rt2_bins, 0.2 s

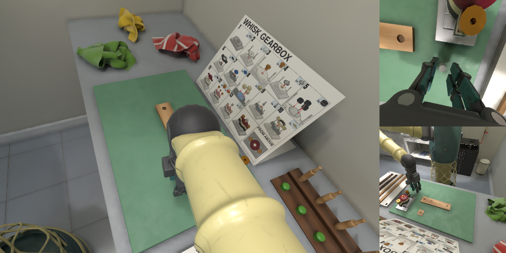R 653 -263 880, 1 0 -100, -50 -86 0, 30. Base. Camera 498 -362 1361, 49 35 -80, 70 -71 12

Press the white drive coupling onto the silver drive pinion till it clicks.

0 128 127 118 128 128 128 186 128 128 128
